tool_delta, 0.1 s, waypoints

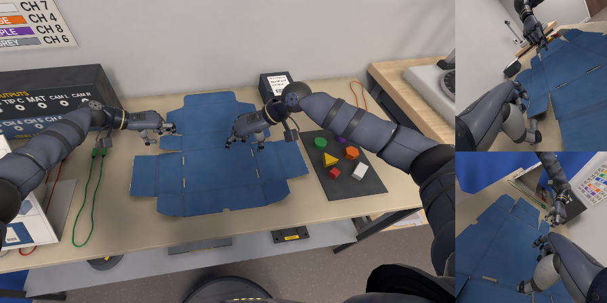R 49 542 409, -6 100 1, -100 -6 3, 57, tips 16 -2 124, 15 96 125, 6 44 74, -10 40 66, -21 39 59. L -216 585 478, 29 95 10, -90 30 -30, 29, tips 16 -17 107, 16 -77 107, 6 -44 75, -10 -40 67, -22 -39 60. Camera 615, 0 81 59, 100 0 0

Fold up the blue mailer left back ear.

R534523522497501500501t500499500i500500500m500500500r500500500l501500500 L502495522498500499499t501499500i500500500m500500500r500500500l500500500
